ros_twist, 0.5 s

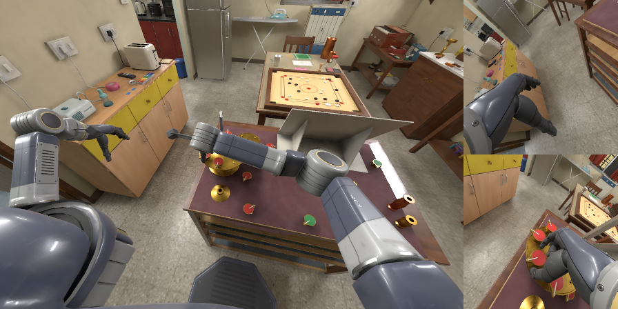R 490 208 959, -1 17 -98, 100 9 0, 33, tips 15 14 124, 15 79 125, 7 44 74, -10 42 64, -22 40 58. L 430 557 983, 0 0 -100, -100 -9 0, 96, tips 15 12 123, 21 -106 124, 4 -106 125, -13 -107 122, -28 -104 102. Base. Head 12 49. Camera 109 19 1438, 64 13 -76, 21 -98 0

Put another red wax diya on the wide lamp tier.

right_twist: {linear: {x: -0.028, y: -0.041, z: 0.071}, angular: {x: 0.06, y: 0.00, z: 0.13}}
right_gripper: {position: 0.034}
right_thumb: {thumb_x: 0.000, thumb_y: -0.002, thumb_z: 0.000}
right_index: {index_x: 0.000, index_y: 0.000, index_z: 0.000}
right_middle: {middle_x: 0.000, middle_y: 0.001, middle_z: 0.003}
right_ring: {ring_x: 0.000, ring_y: -0.002, ring_z: 0.001}
right_little: {little_x: 0.001, little_y: -0.002, little_z: 0.003}
left_twist: {linear: {x: 0.000, y: 0.000, z: 0.000}, angular: {x: 0.00, y: 0.00, z: 0.00}}
left_gripper: {position: 0.096}
left_thumb: {thumb_x: 0.000, thumb_y: 0.000, thumb_z: 0.000}
left_index: {index_x: 0.000, index_y: 0.000, index_z: 0.000}
left_middle: {middle_x: 0.000, middle_y: 0.000, middle_z: 0.000}
left_ring: {ring_x: 0.000, ring_y: 0.000, ring_z: 0.000}
left_little: {little_x: 0.000, little_y: 0.000, little_z: 0.000}
cmd_vel: {linear: {x: 0.000, y: 0.000}, angular: {z: 0.000}}
head: {pan: 0.00, tilt: 0.00}
